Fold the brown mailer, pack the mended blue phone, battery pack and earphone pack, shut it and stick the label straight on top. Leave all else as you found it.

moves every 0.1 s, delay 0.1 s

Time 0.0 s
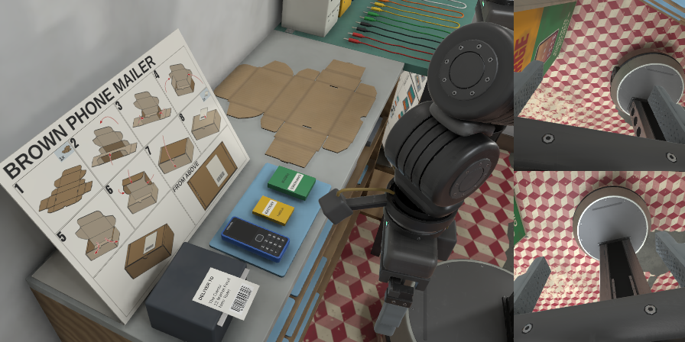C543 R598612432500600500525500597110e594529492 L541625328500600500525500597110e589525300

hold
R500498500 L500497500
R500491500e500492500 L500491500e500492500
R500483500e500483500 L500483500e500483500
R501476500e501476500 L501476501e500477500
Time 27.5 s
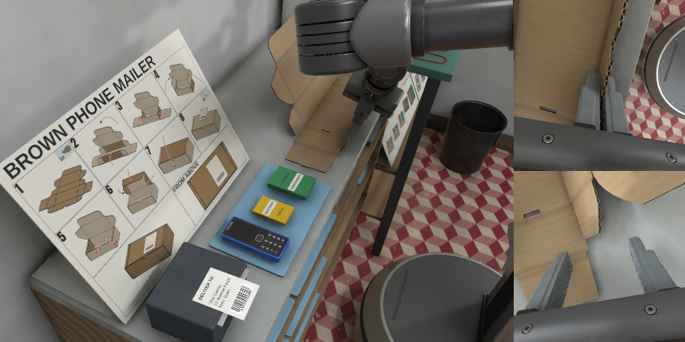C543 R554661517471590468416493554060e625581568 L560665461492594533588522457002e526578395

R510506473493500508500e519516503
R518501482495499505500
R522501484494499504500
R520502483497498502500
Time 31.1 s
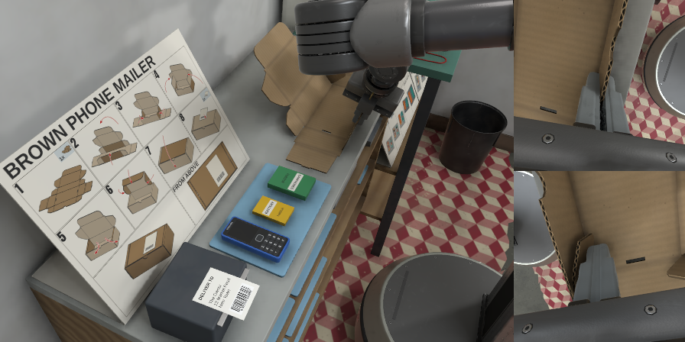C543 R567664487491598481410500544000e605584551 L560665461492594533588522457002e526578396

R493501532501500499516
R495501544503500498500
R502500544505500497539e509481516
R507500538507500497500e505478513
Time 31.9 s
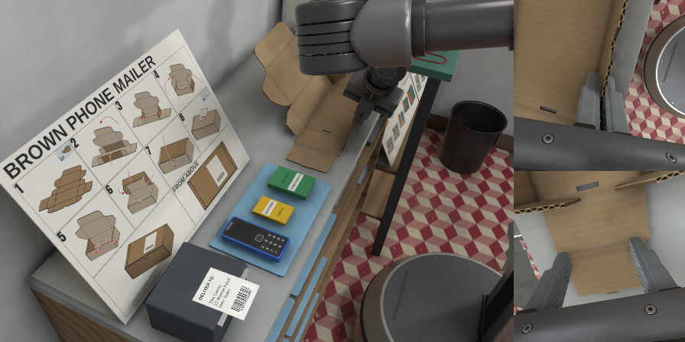C543 R570664511497600492410500544068e609575559 L560665461492594533588522457002e526578395

R506501516504500498535e499489502
R506501516504500498500e501492503
R506501516504500498500e501492503
R504501511503500498500e501497502
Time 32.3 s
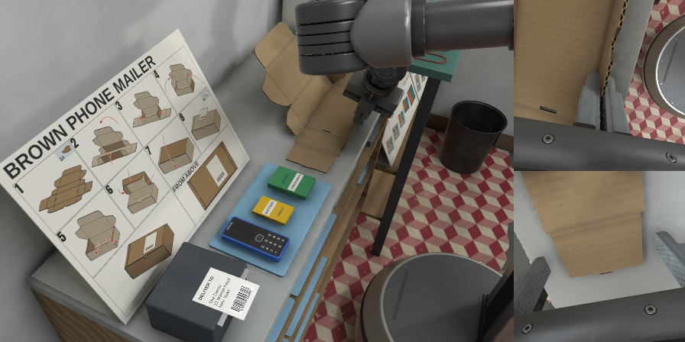C543 R572664518499600498410500544110e610571560 L560665461492594533588522457002e526578395

R502500505
R500500501
hold
hold
hold
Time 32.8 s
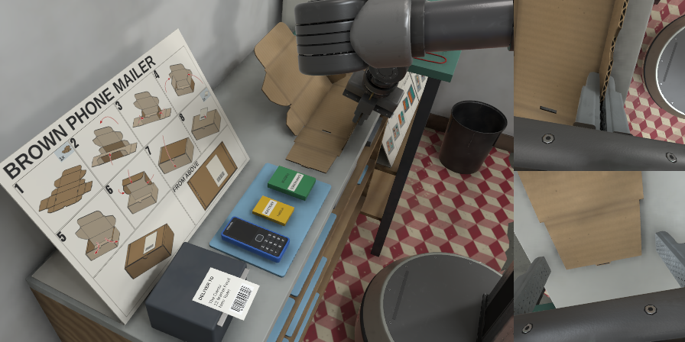C543 R573664520500600500410500544110e610571560 L560665461492594533588522457002e526578395

hold
hold
R499501500
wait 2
R500506500
R500512500500501500500
R500515500
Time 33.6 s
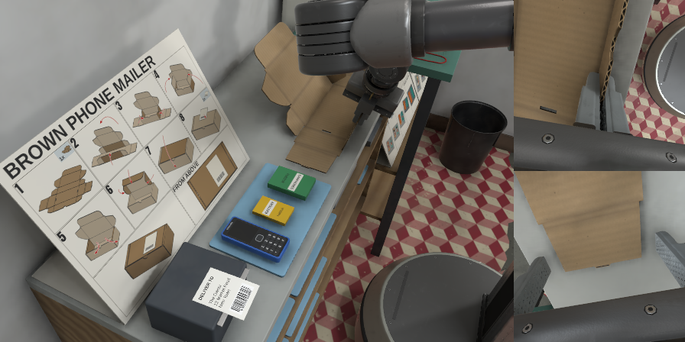C543 R573666520500600500410500544110e610571560 L560665461492594533588522457002e526578395

R500512500
R499507501
hold
hold
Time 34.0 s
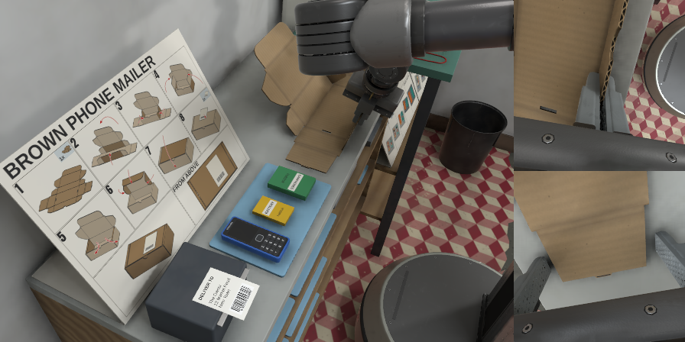C543 R573670520500600500410500545109e610574559 L560665461492594533588522457002e526578395

R500501500500500500479
hold
hold
R499502501
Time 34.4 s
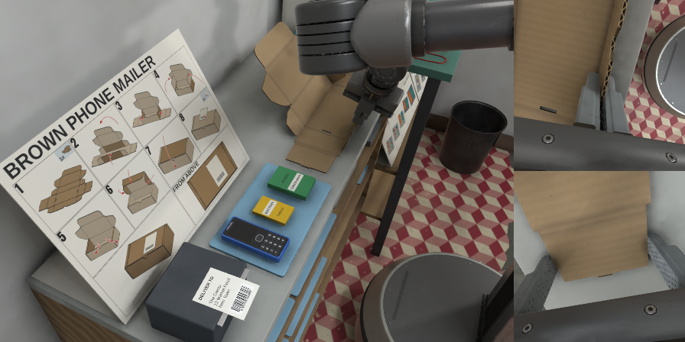C543 R573669520500600500410500544094e610574560 L560665461492594533588522457002e526578395

R499499501
R498486498500500500493
R496471495e494475501
R493464489500500500504e488466497
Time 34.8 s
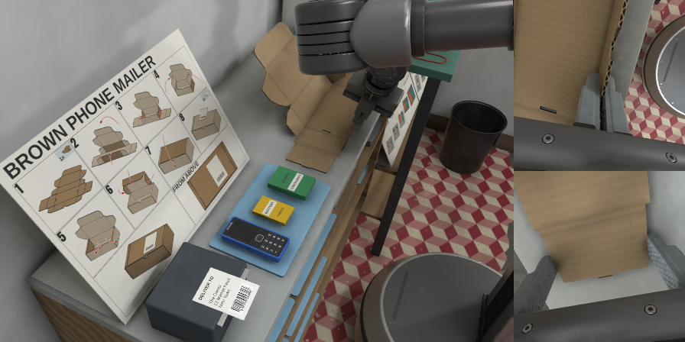C543 R573666519500600500410500544093e610573560 L560665461492594532588522457002e526578395

R491464483e484463492
R489468478e480466486
R486473474499500500500e480472483 Le500499501
R484478471
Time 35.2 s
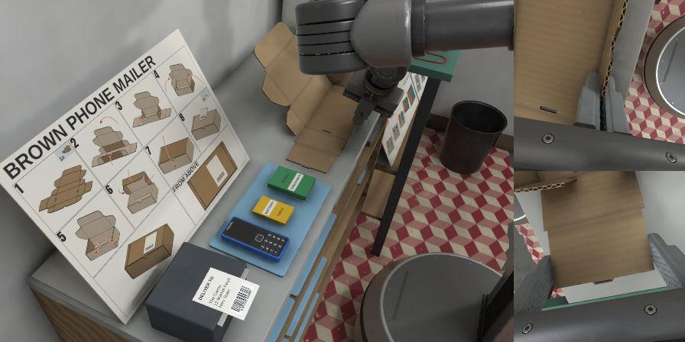C543 R569653513500600501410500544094e603560556 L560665461492594533588522458002e526578396

R484482470e479483478
R490490480e486489485
R495495492500500500516e494494493
R499498499e499497500
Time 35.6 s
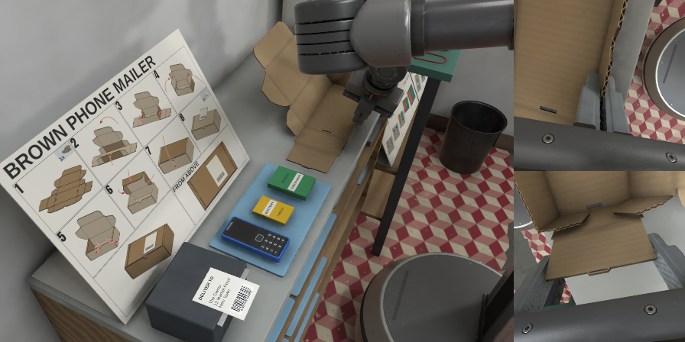C543 R565647503500600501410500544094e595553548 L560665461493594534588522458002e526577395

hold
hold
R500500497499500501483
R501494485496500505500
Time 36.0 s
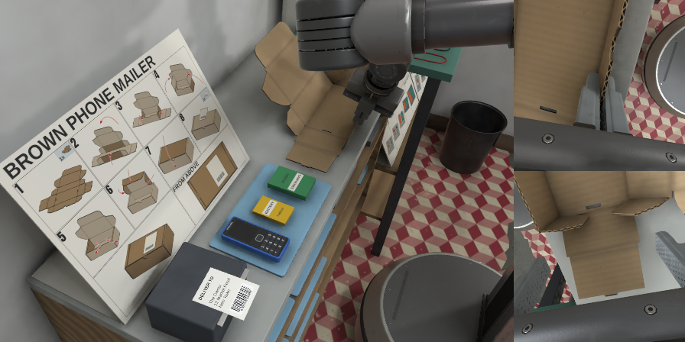C543 R565647503500600501410500544110e595552548 L560665461492594532588522457002e526577396

R503489473494500508461
R506493465493500511500
R508502463494499512467
R509510463495499512500
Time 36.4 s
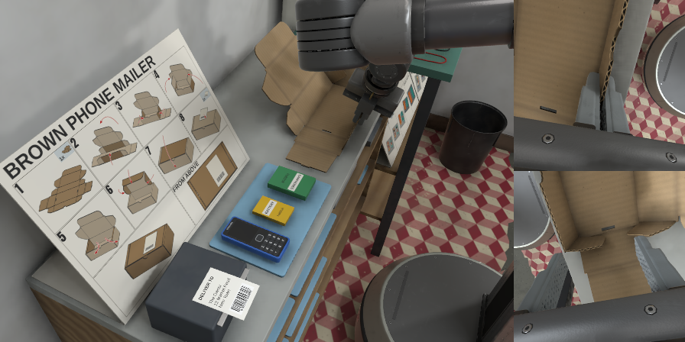C543 R566644492488599493411492545064e596553549 L560665461492594532588522457002e526577396

R508514465495499511473
R506520470496499510500
R503526478497499508486
R498532489498499505500
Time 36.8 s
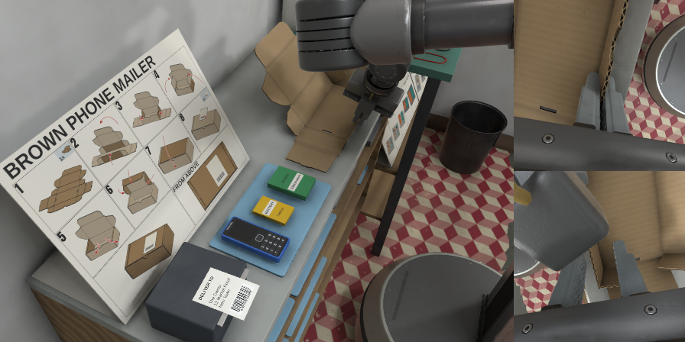C543 R569650479473595487412481544022e594562546 L560665461492594532588522457002e526577396

R495536499499500502494e507530500
R494532504
R495524504
R497514502
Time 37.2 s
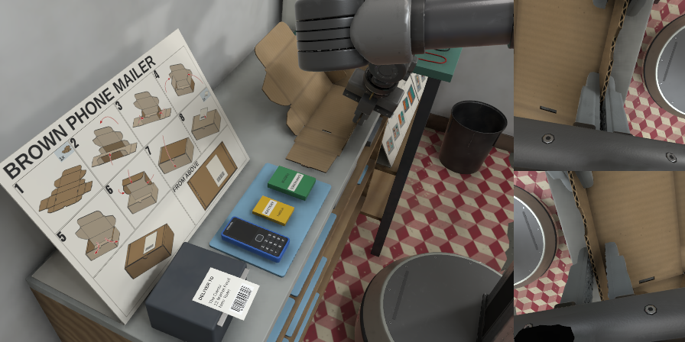C543 R568664478470594486413479544014e596574545 L560665461492594532588522457002e526577396

hold
hold
R500500500
R500500500500500500486
hold
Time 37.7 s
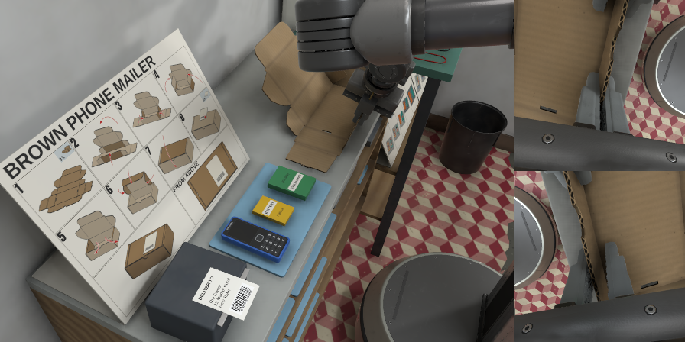C543 R567666478470594486413479544014e597577545 L560665461492594532588522457002e526577396

hold
hold
hold
hold
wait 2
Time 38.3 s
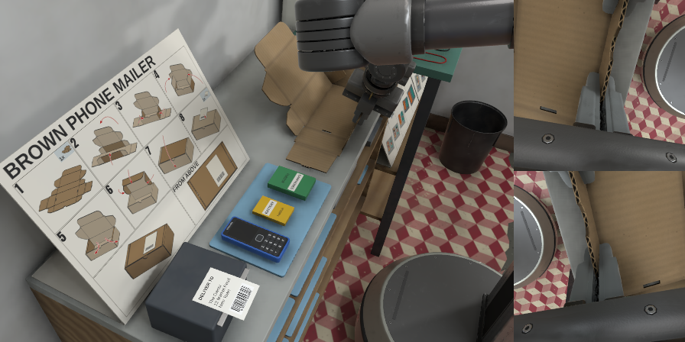C543 R568666478470594486412479543002e597577545 L560665461493594532588521457002e526577396

L500504499500500499522
hold
hold
L500502500500500500500
L500499500
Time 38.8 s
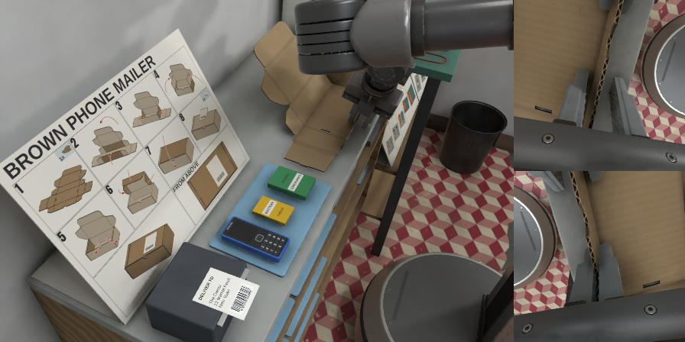C543 R567666478470594486413479544002e597577545 L560667461493594532588521457024e526578395

hold
L501487498
R501501499 L501465493
R502501498 L493454484500500499509
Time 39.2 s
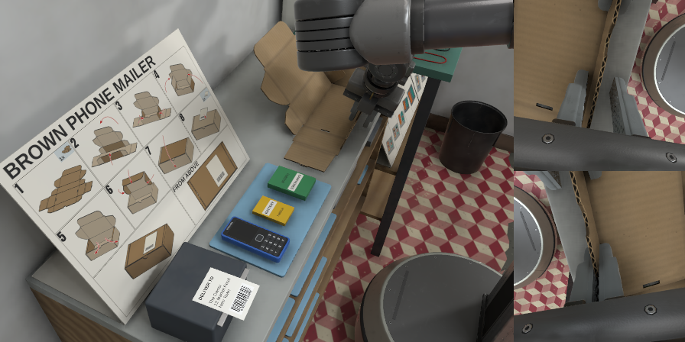C543 R567666478470594486413479544002e597577545 L560663460493594532588521457024e526577396

L480463473500500496500
R501500499 L467477464500499494520e487478439
L459486460500498492500e491483430
L455494465500497492509
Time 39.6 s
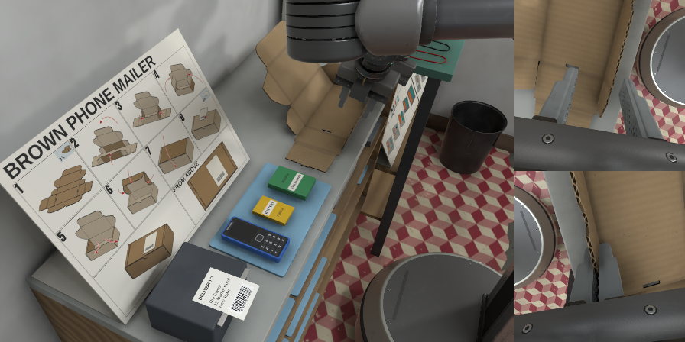C543 R568666478470594486413479544002e597577545 L551649449498595532589516458044e521565382

L451501473500497493500
L448508485500497494506
L446514496500496495500
L452522509502496497500
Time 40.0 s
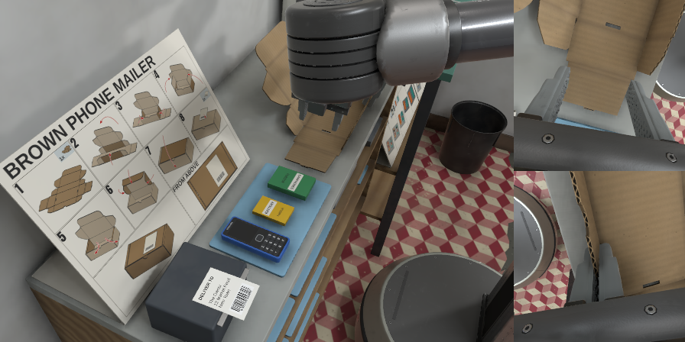C543 R568666478470594486413479544002e597577545 L531650439506594532592507462059e520563360

L465528522506497498500
L487529530511498499500e504528508
L509525534516498500500e506531500
L525516527516498500500
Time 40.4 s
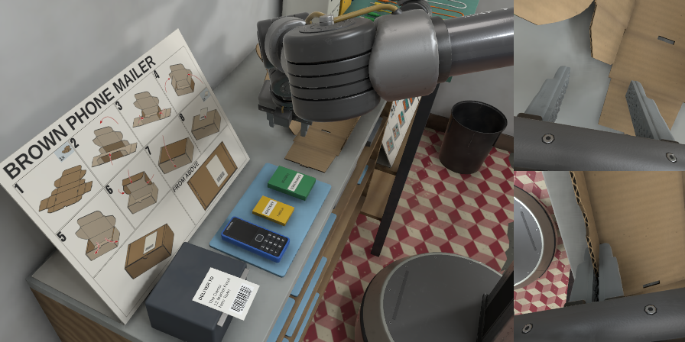C543 R568666478470594486413479544002e597577545 L519661448508590542594508466059e521571363

L530507512511499499500
L528501499507500499500
L528501493506502498500
L527501495
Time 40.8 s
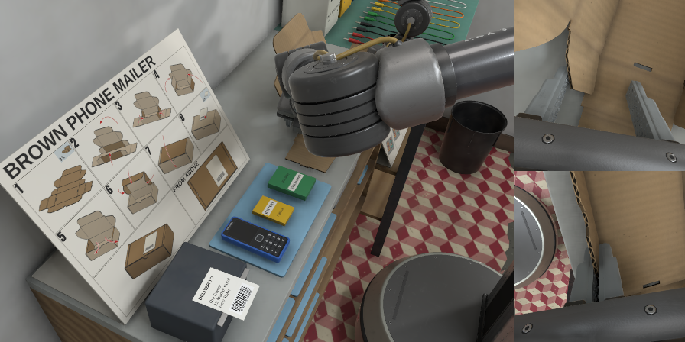C543 R568666478470594486413479544002e597577545 L530664452508583555594511469060e524579358

L525500499501503501500
L523501507497503503500
L519502515493503505500
L512501521489503507500
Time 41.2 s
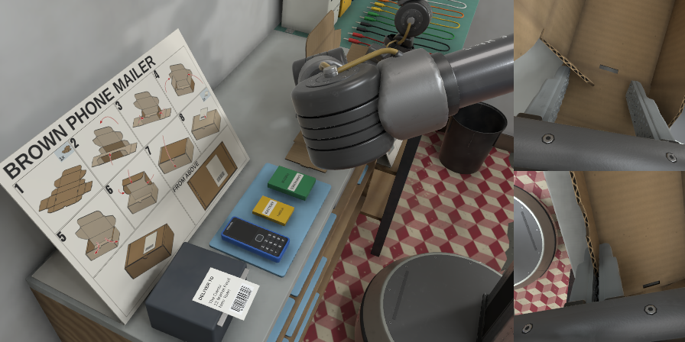C543 R568666478470594486413479544002e597577545 L539664452508583555593513466060e525582356

L505501523487503508500e493485557
L498502523486503508500
L492504522485502507500
L491503516487501505500
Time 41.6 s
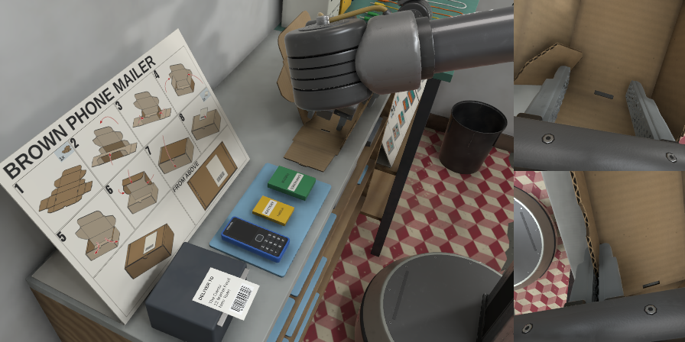C543 R568666478470594486413479545002e597577545 L541665461501592539590516459059e523578377

L494501508492500503500
L499498497498500500477
L505495486502500497500
L505493475504501495460
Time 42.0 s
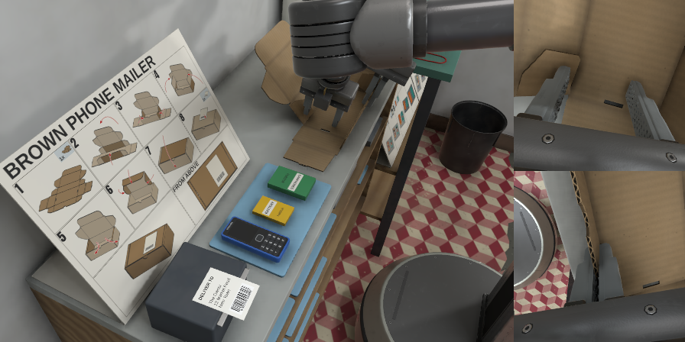C543 R568666478470594486413479544002e597577545 L539665463499595530590514458055e523575389

L502495468504501494465
L498497463504501493466
L497500459504501493500
L501500457503501493500e503499448
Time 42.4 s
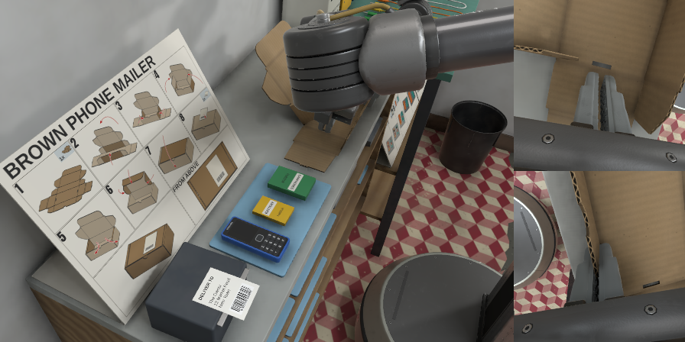C543 R568666478470594486413479544002e597577545 L540663450507593536590509457000e522575372

L508501457502501493500e505498454
L519501462500501494500e505498464
L531502470499501495500
L535500490499501497500
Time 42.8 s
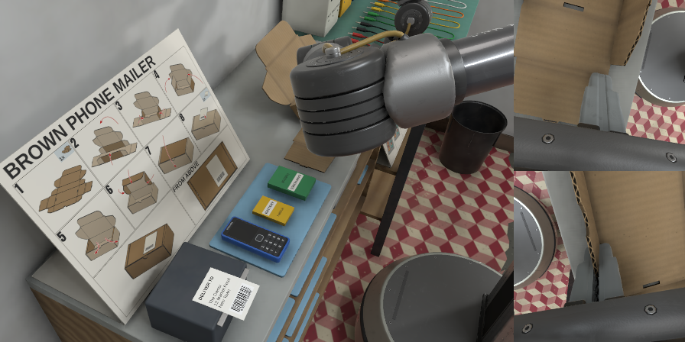C543 R568666478470594486413479544002e597577545 L545664433516591537590502456000e523574353

L530501516
L513500530
L489500528
L475500524499500500500
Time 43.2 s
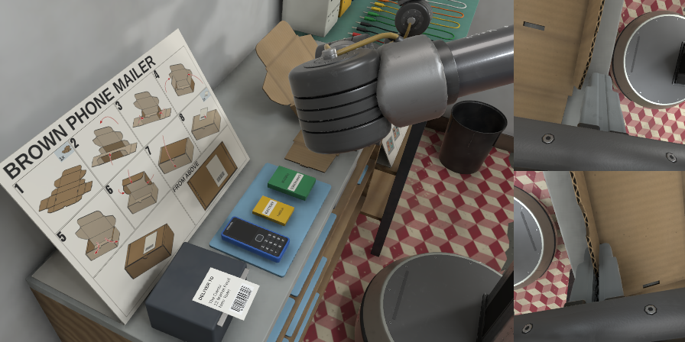C543 R568666478470594486413479544002e597577545 L554664439518591537590500456000e523577357

L476500524498500501500e496492529
L487500528495500503500
L499500532491500505500
L511500530489500506500
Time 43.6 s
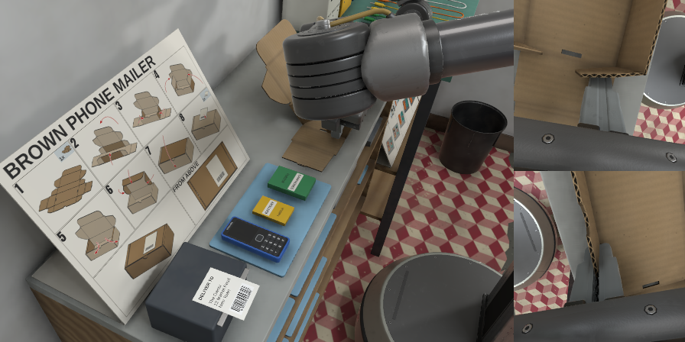C543 R567666478470594486413479545002e597577545 L546664449516593532590500456000e522575369

L520499522489500506500
L519499512492500504500
L511499504496500502500
L494499495498500501500
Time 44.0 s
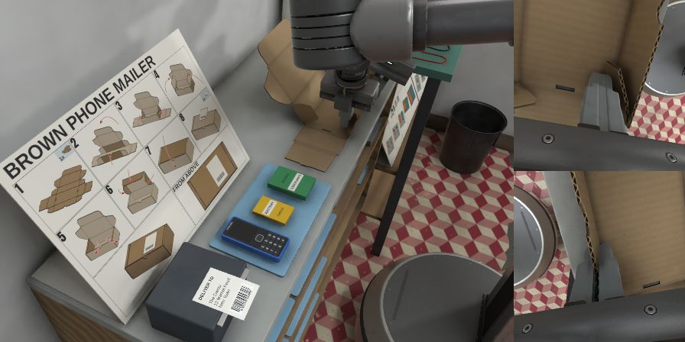C543 R568666478470594486413479544002e597577545 L552664457510598519589500455000e523573390

L474500487498500501500
L463501479497500501516
L465501472495500502500
L472500470494500503537e495487484
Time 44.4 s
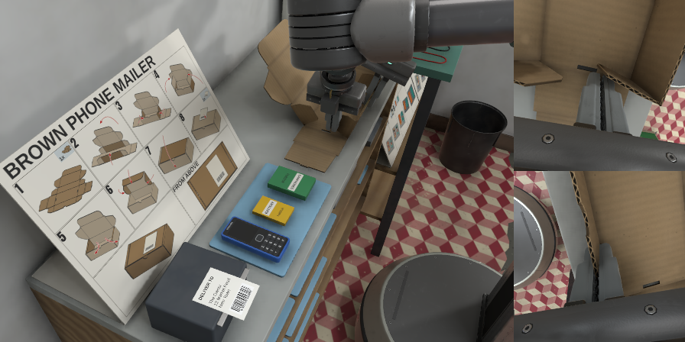C543 R568666478470594486413479544002e597577545 L542664451508598516590500456009e522571387

L481499474494500504500
L487499479494500503533
L490500483495500502500
L490501484496500502533
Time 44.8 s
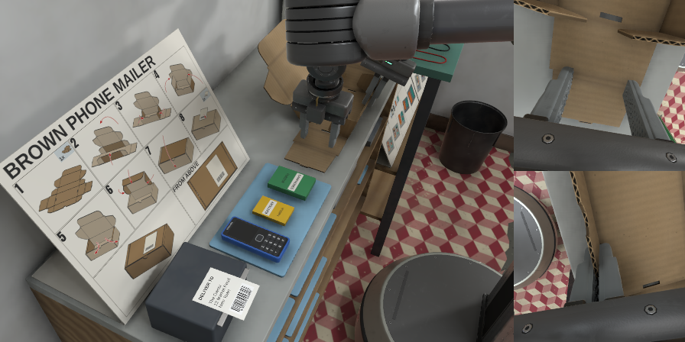C543 R568666478470594486413479544002e597577545 L534664441504600508590500455060e521567383

L491501485496500502500
L492500485496500502533
L492500485496500502500
L493500488497500502500
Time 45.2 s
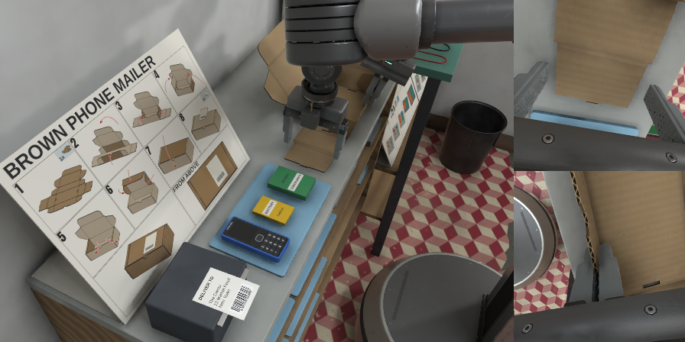C543 R568666478470594486413479544002e597577545 L531664434501600502590500455107e521566381

L496500494498500501500
hold
hold
L501507501
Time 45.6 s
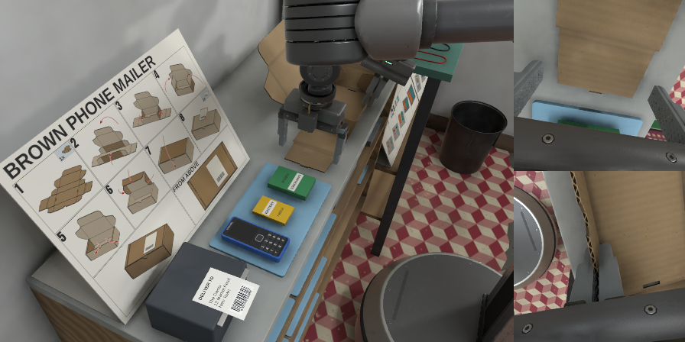C543 R568666478470594486413479544002e597577545 L529664432500600500590500455110e520565380

L501513501
L501515501
L501512501
L501507500
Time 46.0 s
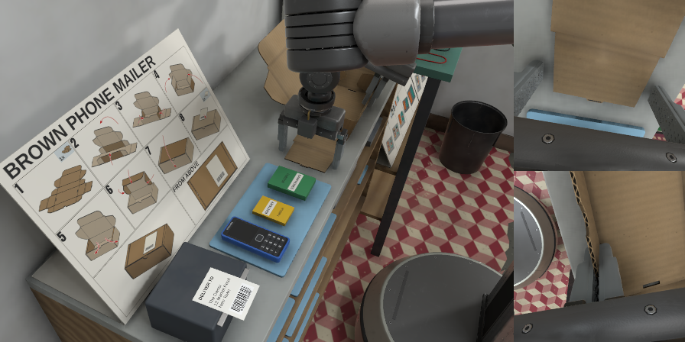C543 R568666478470594486413479544002e597577545 L530669433500600500590500455110e521568381

hold
hold
L501501500500500500479
hold
hold
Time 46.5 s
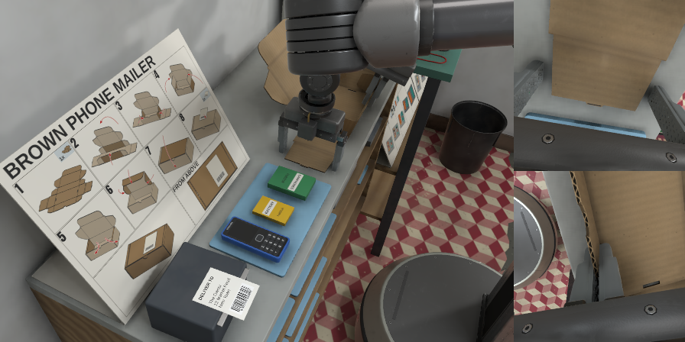C543 R568666478470594486413479544002e597577545 L530670433500600500590500455110e521569381

hold
L500499500
L501486502
L502471505500500500493
